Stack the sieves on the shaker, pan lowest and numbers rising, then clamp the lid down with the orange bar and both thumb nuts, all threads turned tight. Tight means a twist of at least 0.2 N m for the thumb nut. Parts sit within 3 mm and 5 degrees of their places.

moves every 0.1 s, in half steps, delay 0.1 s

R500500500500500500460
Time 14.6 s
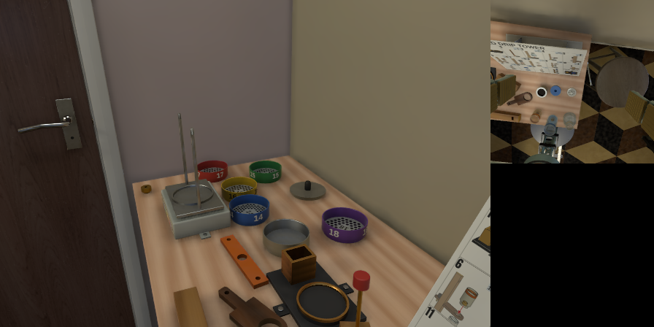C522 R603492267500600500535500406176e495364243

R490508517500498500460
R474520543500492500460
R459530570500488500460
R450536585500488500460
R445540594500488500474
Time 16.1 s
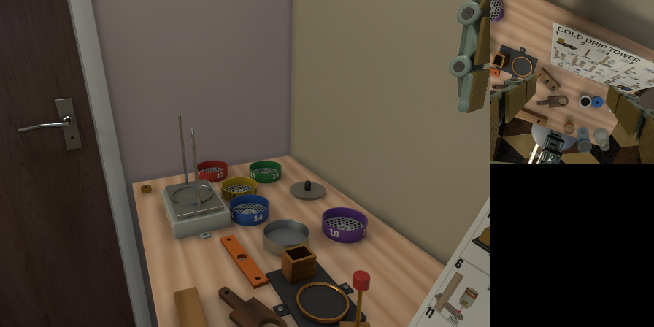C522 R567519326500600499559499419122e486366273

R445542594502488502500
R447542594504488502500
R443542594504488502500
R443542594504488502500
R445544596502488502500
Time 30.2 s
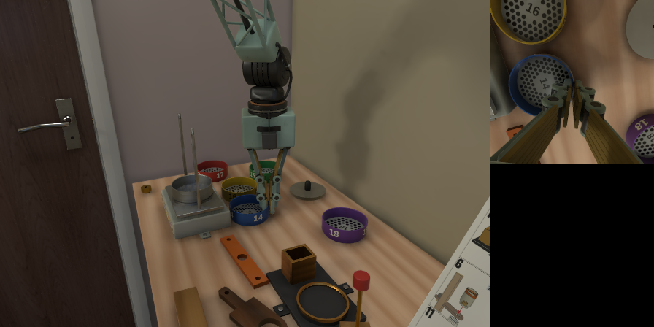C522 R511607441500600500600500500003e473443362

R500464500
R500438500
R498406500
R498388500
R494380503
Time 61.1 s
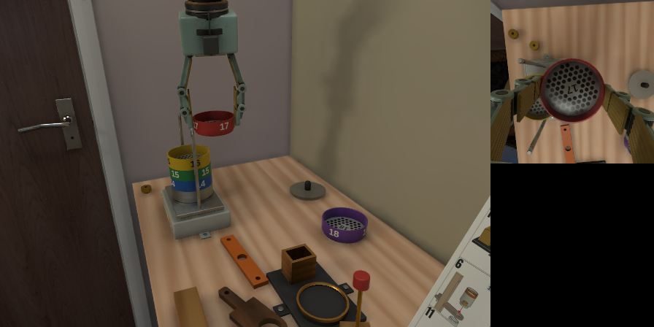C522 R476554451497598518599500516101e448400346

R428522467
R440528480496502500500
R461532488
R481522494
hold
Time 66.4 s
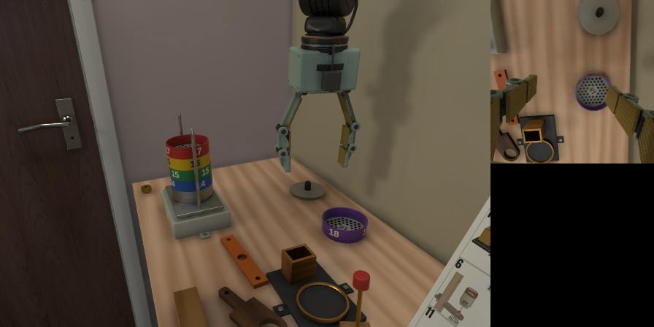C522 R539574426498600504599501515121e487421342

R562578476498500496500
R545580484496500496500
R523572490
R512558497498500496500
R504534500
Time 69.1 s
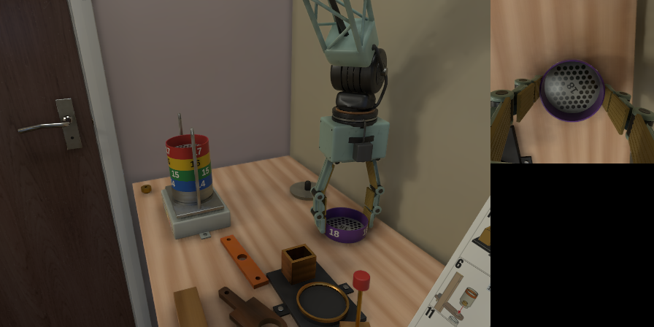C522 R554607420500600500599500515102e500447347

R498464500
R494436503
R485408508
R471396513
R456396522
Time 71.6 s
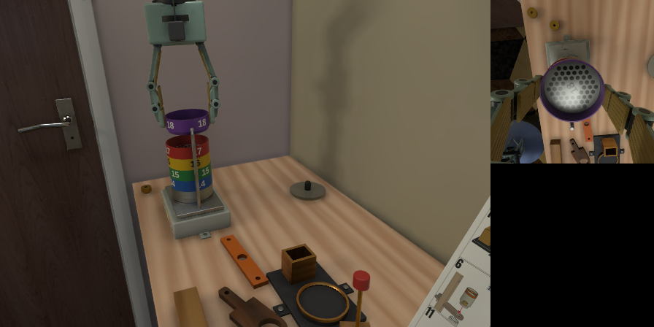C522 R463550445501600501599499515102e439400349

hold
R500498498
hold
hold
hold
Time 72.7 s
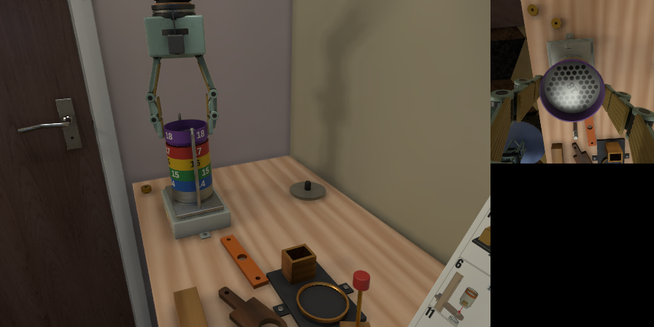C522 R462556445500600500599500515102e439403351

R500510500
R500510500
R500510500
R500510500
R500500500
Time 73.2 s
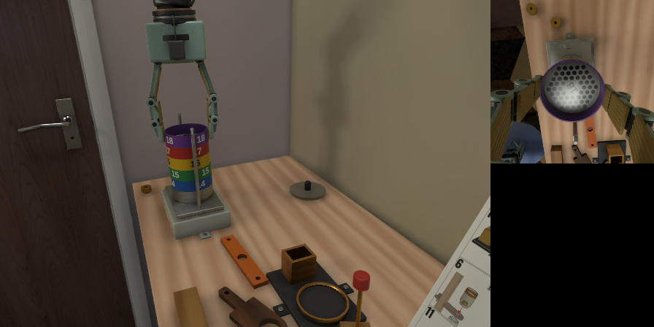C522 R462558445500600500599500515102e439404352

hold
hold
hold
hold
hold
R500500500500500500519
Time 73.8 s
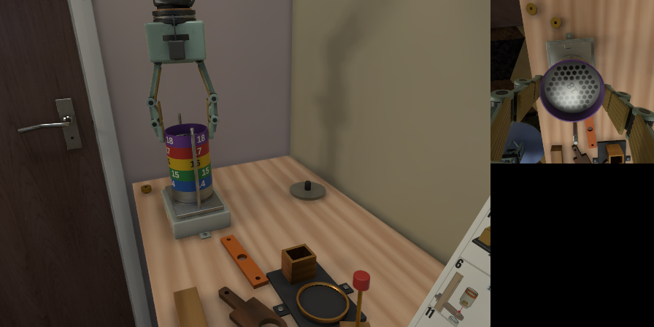C522 R462558445500600500599500515102e439404352

hold
hold
hold
hold
R500498500
R500494500
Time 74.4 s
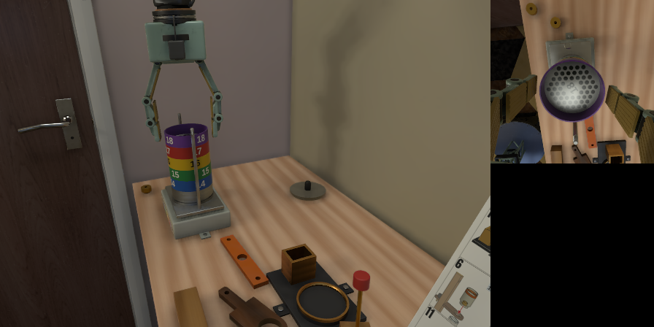C522 R462558445500600500599500515121e439404352

R500476500
R500452500
R506430501502500500500
R514422503
R529432509
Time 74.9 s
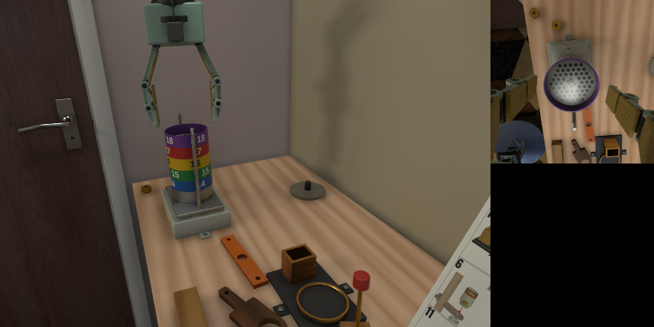C522 R463547445500600501599500515121e439400348

R548454517500502500500
R571486525502502502500
R589512527
R597536531
R598552533502502500500
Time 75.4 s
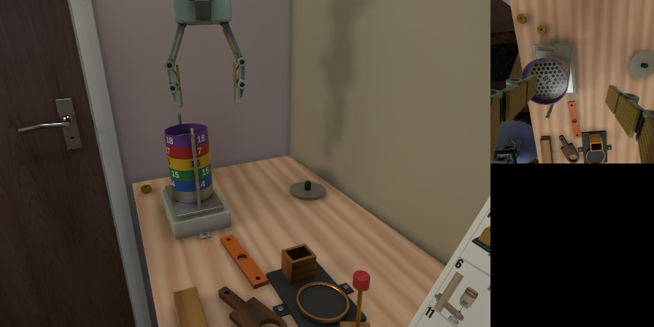C522 R479540450499600502599501514121e446401347

R595560531504502498500
R595562531506502497500
R593566531
R593566531506502497500
R592566531
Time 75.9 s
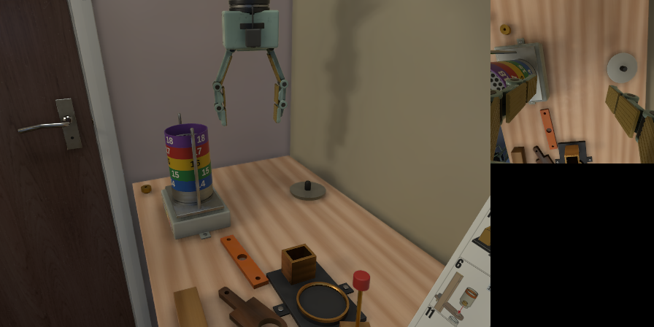C522 R506557459498600503599501513121e465425357

R590566531506502497500
R589570529506502497500
R587574528506502497500
R585578528
R579584526506502497500
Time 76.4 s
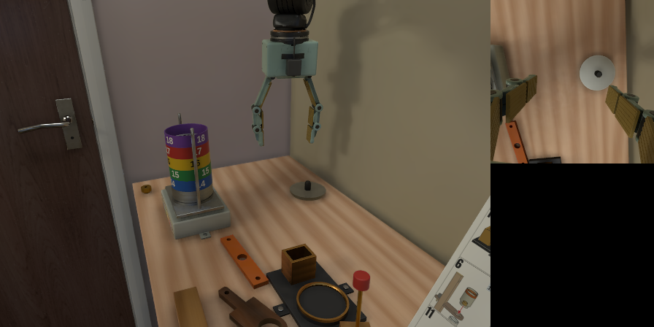C522 R526572465498600505599501511121e476446361

R569586523
R556586519506502497500
R538578514506502497500
R521568510
R511544507506500495500
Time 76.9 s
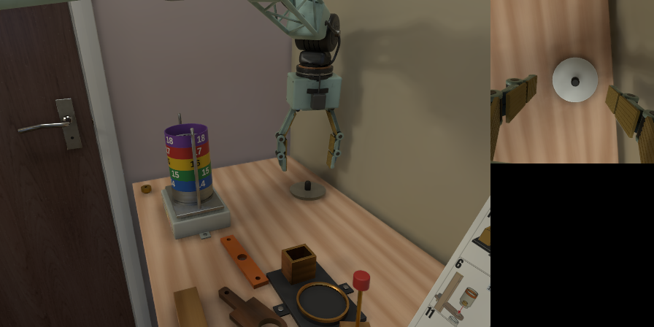C522 R540593470498600506599502510121e486477365

R504522504
hold
hold
hold
hold
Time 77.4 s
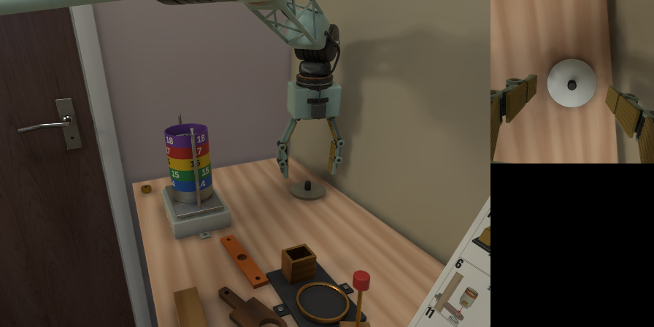C522 R541597470499600508599500510121e486478365

R500508500500500500460
R500518500500500500460
R500524500500502500460
R500522500500502500460
R500518500500500500460
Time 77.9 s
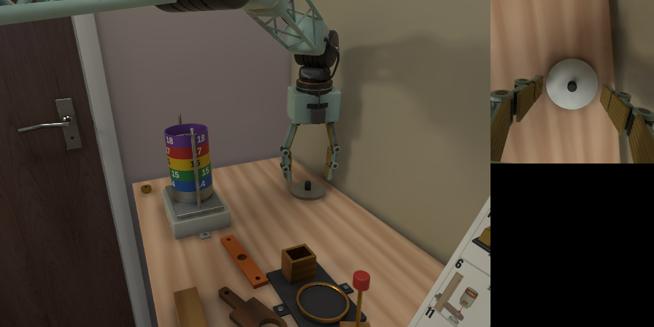C522 R541601470499600508600500509088e486481365

R500520500502498500462
R500524500502500500500
R500526500
R500518502
hold
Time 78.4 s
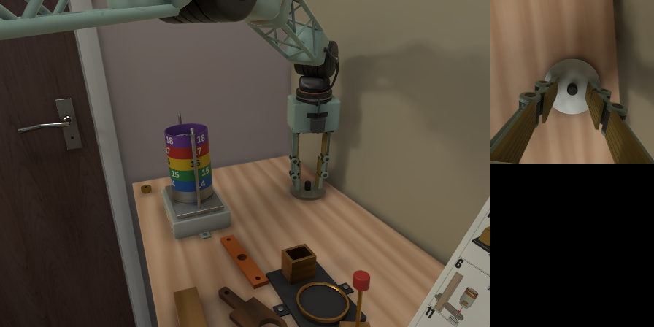C522 R541606470499600509600500509050e487484365

R500498500
hold
R500500500500500500463
hold
hold
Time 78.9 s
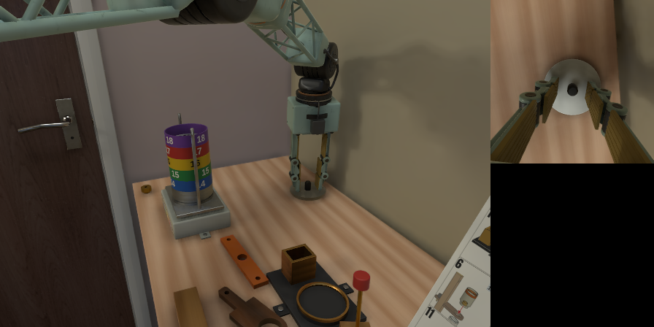C522 R541606470499600509600500509046e487484365

hold
hold
hold
hold
R500496500500500500495
R500490500
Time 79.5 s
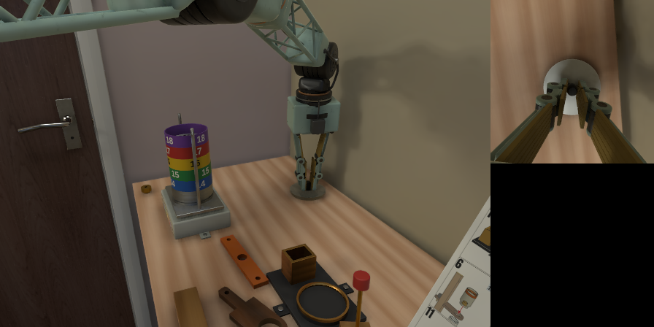C522 R541606470499600509600500509017e487484365

R500468500
R500444500
R496414498
R492398497
R481390492
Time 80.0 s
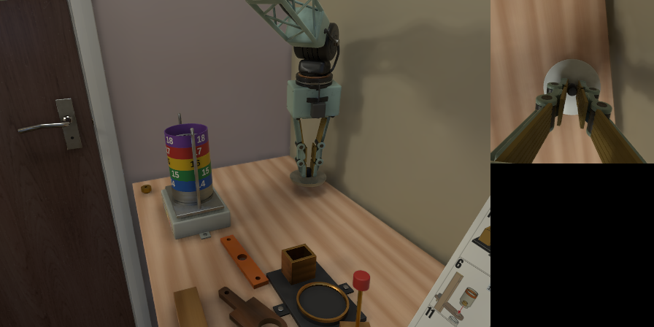C522 R540593470500600510600499509017e486475364

R471394489498502500500
R458398486
R448404483
R436414480496500502500
R425422475
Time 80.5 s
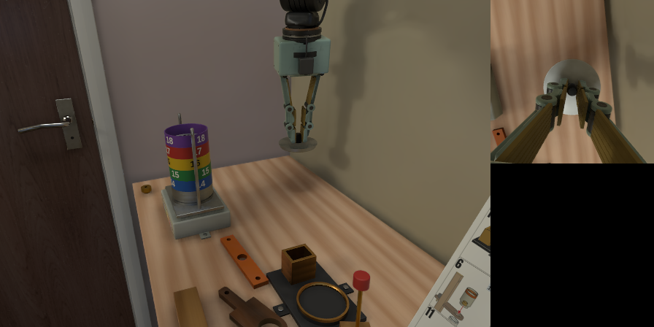C522 R529565466500599511600499508017e477441359

R417432472496502502500
R411442471
R407452469
R404460467
R400464468
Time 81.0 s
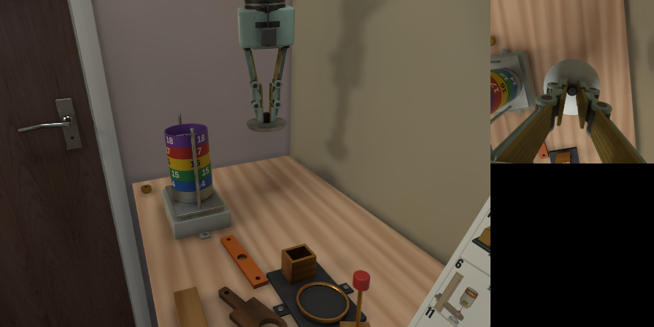C522 R506550459501599510600499507017e463416352

R400466468496502502500
R398468468
R398470466
R398474466
R398480468
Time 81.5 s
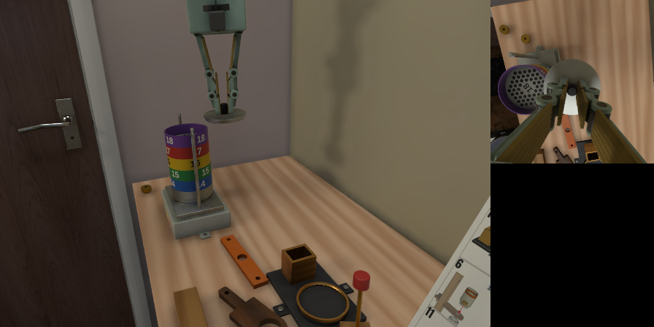C522 R483543451501599510600498506017e450401346

R409490471496502504500
R423504477
R448522485
R469532491
R487526495
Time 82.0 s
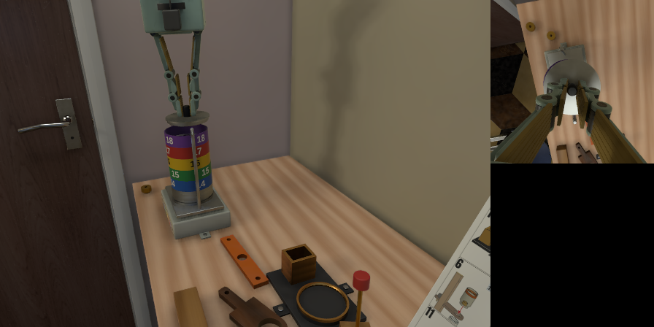C522 R463544444500600509600499505017e438393343

hold
hold
hold
hold
R500504500502500500500
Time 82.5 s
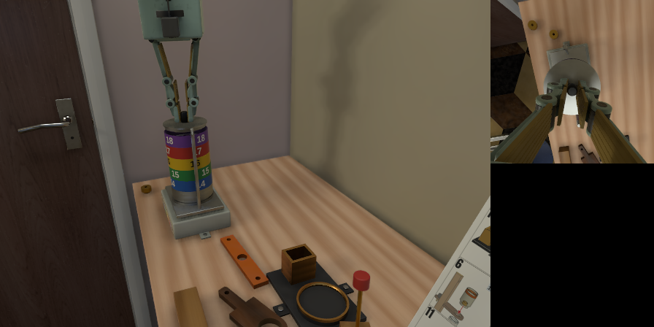C522 R462546444499600509600500505017e439394343

R500506500
R502510500
R502510500
R500512500
R500510500
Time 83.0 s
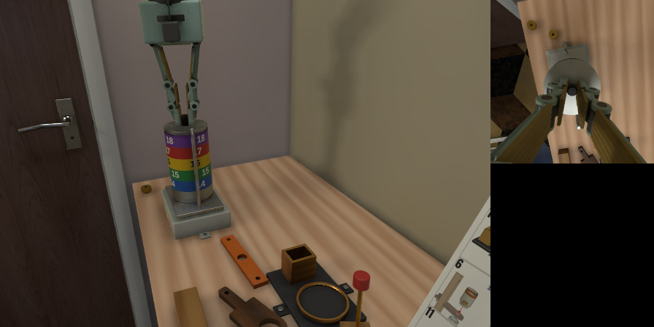C522 R463548444499600510600500505017e439394343

R500510500
R500510500
R500510500
R500510500
R500512500
R500500500
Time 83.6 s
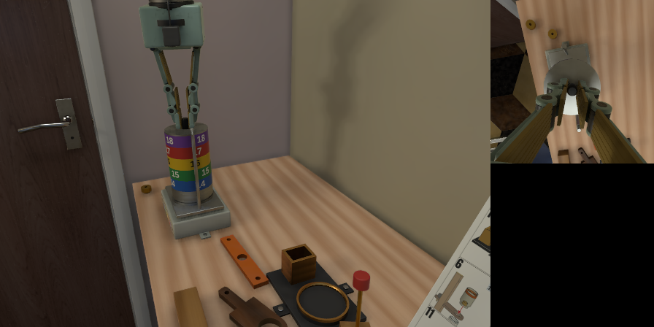C522 R463550444499600510600500505017e439395344

hold
hold
hold
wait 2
R500500500500500500533
hold
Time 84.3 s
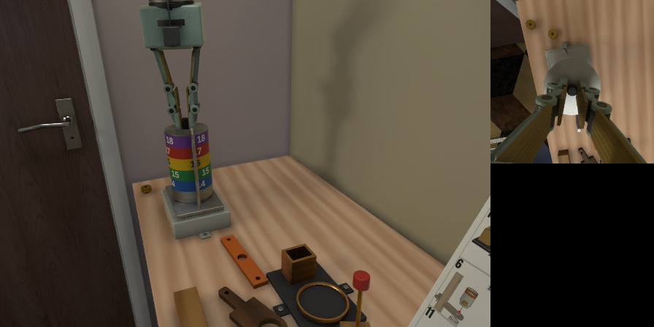C522 R463550444499600510600500505017e439395344

hold
hold
hold
hold
R500498500
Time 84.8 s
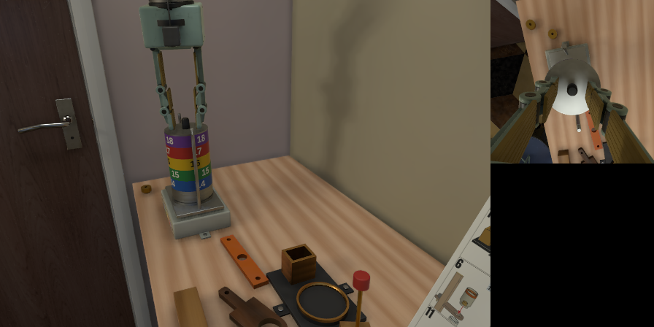C522 R463550444499600510600500505050e439395344

R500494500
R500480500
R500460498
R505446489500496500500
R516448476498492500500
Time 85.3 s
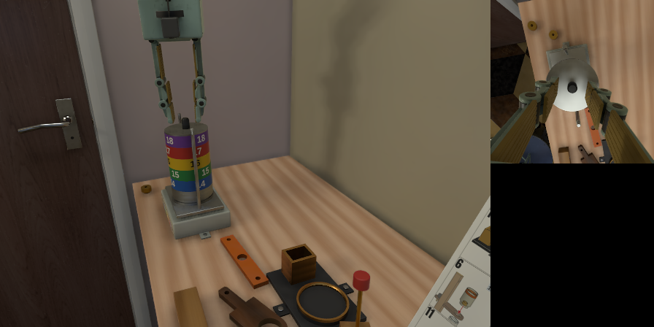C522 R463543443499599510600500506050e438391341

R532468455496490500500
R547490429496490500500
R556506412496490500500
R561518406496490500500
R559532410496490498500
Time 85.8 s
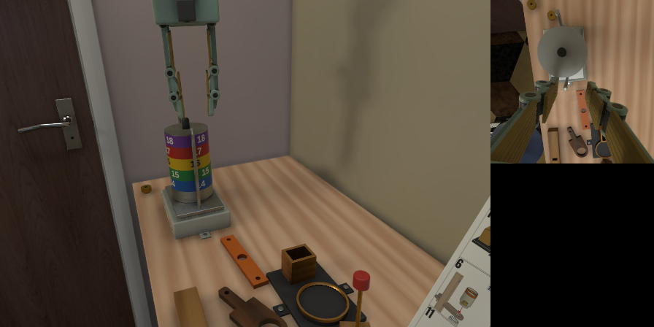C522 R473539428499600508599500514050e443384333

R559540410496488498500
R554550414494490499500
R550562421494490499500
R543580431494490499500
R538590442494490499500
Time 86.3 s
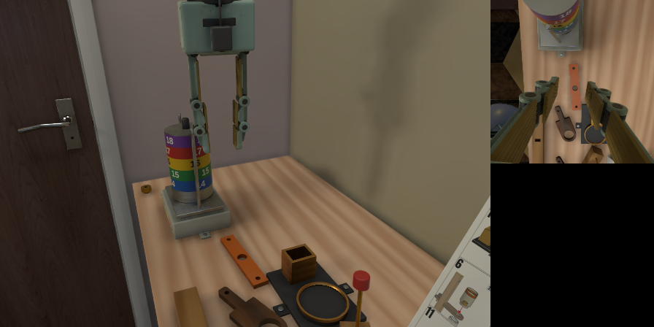C522 R487552406498600506597500524050e454382326

R530600457496490498500
R521608468496488496500
R514610477496488496500
R507612487496490496500
R503610494498490496500
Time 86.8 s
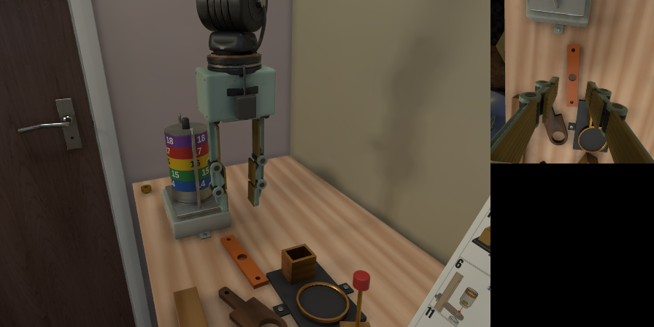C522 R494579396498600502594501534050e464395335

R502602498498490496500
R500586498500490498500
R500568500500490498500
R500544500500492498500
R500520500500496498500
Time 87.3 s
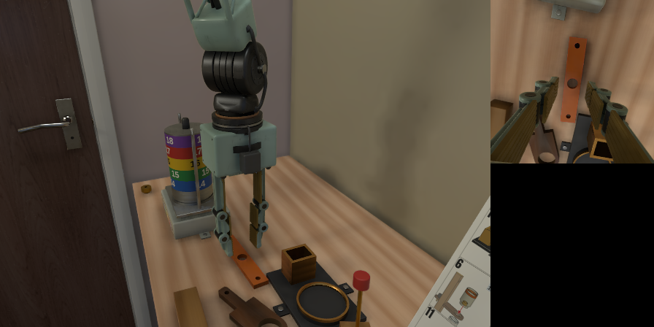C522 R494602396499600500591501542050e470412346

R500502500
hold
hold
R500516502
R500528502
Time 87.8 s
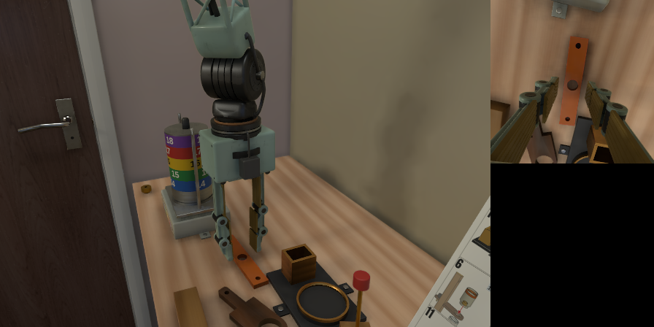C522 R494604396500600500590500543050e470414347

R500532502
R500520498
R500508498
hold
hold
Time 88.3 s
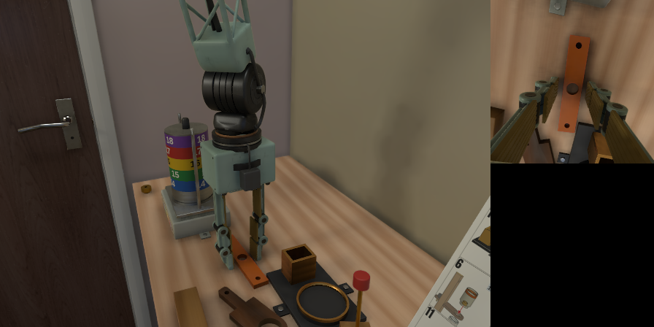C522 R494609396500600500590500543050e471419350

R500500502500500500477
hold
R500500500
hold
hold
hold
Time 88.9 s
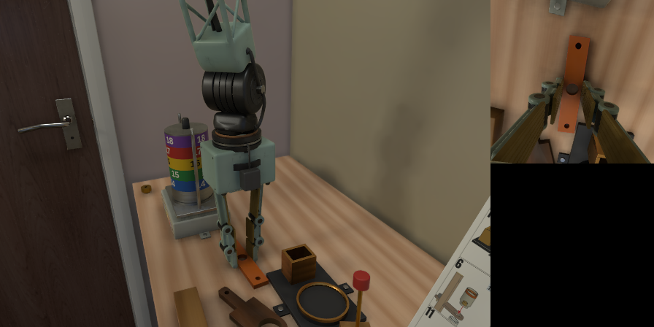C522 R494609396500600500590500543032e471419350

R500498500500500500494
R500496500
R500488500
R500466500
R500440500
R500412500500502500500
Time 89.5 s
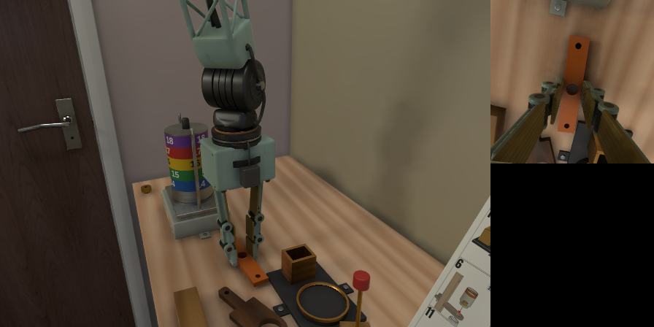C522 R494607396500600500590500543031e470416349

R500396500
R500386500498502500500
R498386500
R496388502498502502500
R495386507498504502500
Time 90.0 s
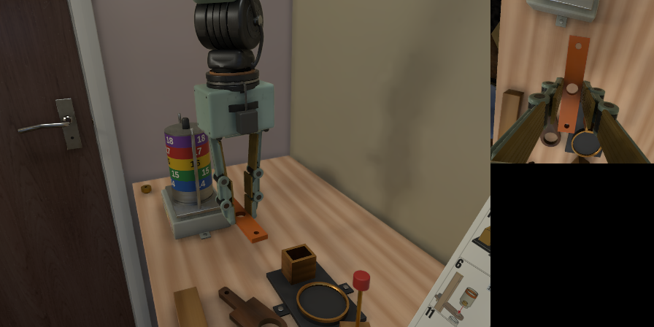C522 R494580396501600501591499542031e464397337

R491388515
R484392524
R476400539498502500500
R467410551
R459428568
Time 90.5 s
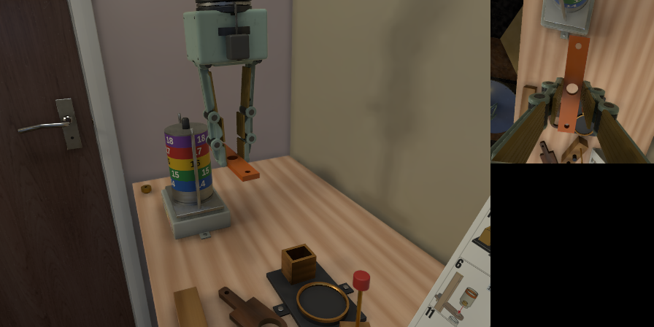C522 R490549402500600500592499539031e453381325

R450444581500502500500
R443466590
R439482594502502500500
R439496596502502502500
R439500594502502502500
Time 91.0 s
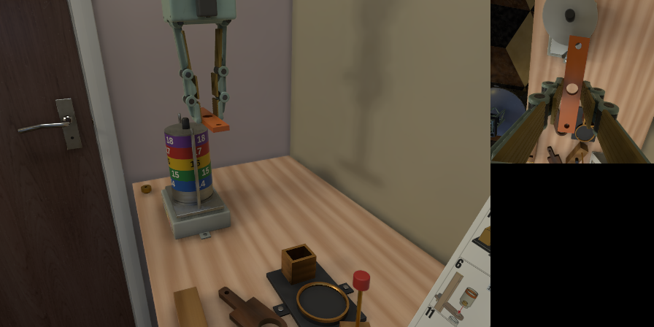C522 R477539421501600499593500538031e445384332

R444504588504502502500
R449506575
R464514558504502502500
R476520541
R488518521
